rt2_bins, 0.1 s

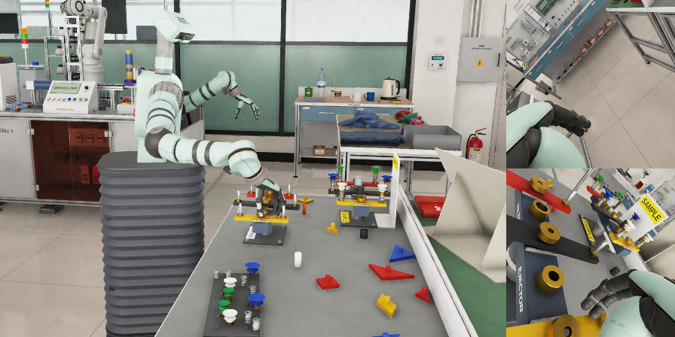R 328 -664 914, 0 0 -100, 91 41 0, 38, tips 9 14 104, 20 65 106, 6 64 105. L 401 410 1039, 0 0 -100, -98 17 0, 81, tips 13 10 103, 18 -89 104, 3 -90 105. Base. Camera 79 -2085 1382, 14 96 -23, 99 -14 1

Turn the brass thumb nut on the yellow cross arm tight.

0 127 132 128 128 128 128 135 128 128 128 128 128 128 128 128 128 128 128 128 128 128 128 0 128 128 128 128 128 128 128 128 128 128 128 128
